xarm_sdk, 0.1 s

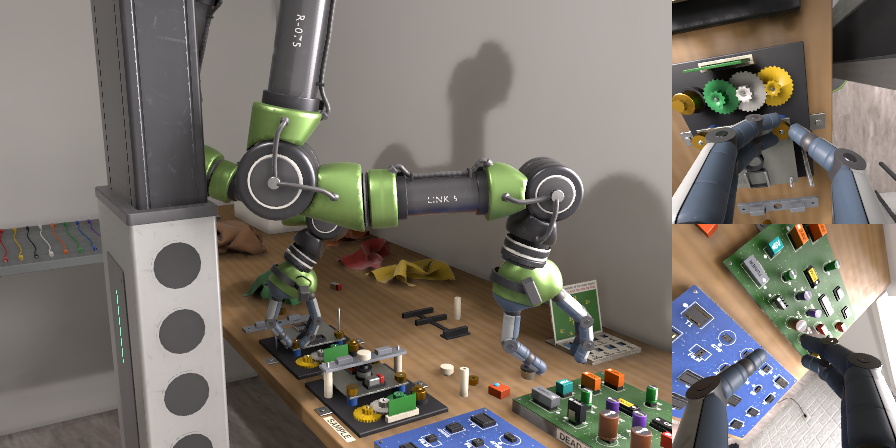R 329 -364 948, 35 -20 -91, 76 -51 41, 37, tips 0 -28 145, 12 27 146, -12 26 146. L 150 111 841, 0 0 -100, -97 26 0, 8, tips 0 13 145, 12 -12 146, -12 -12 146. Base. Camera -331 -968 1330, 46 86 -22, 88 -47 -2
right.set_servo_cartesian([328.5, -364.1, 948.2, 155.9, -1.4, 57.0])
right.set_gripper_position(249)
right.move_thumb(0.0, -27.5, 145.3)
right.move_index(11.5, 26.8, 146.4)
right.move_middle(-11.5, 26.3, 146.4)
left.set_servo_cartesian([150.4, 110.8, 840.7, -179.9, 0.1, -104.8])
left.set_gripper_position(54)
left.move_thumb(0.0, 13.4, 144.8)
left.move_index(11.5, -11.6, 145.8)
left.move_middle(-11.5, -12.1, 145.6)
base.move(0.0, 0.0, 0.0)

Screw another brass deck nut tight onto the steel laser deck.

right.set_servo_cartesian([328.6, -364.0, 948.2, 155.8, -1.3, 57.0])
right.set_gripper_position(248)
right.move_thumb(0.0, -27.6, 145.1)
right.move_index(11.5, 27.1, 146.6)
right.move_middle(-11.5, 26.9, 146.5)
left.set_servo_cartesian([150.8, 110.5, 840.4, -179.9, 0.1, -103.8])
left.set_gripper_position(0)
left.move_thumb(0.0, 14.4, 144.8)
left.move_index(11.5, -10.6, 145.8)
left.move_middle(-11.5, -11.1, 145.6)
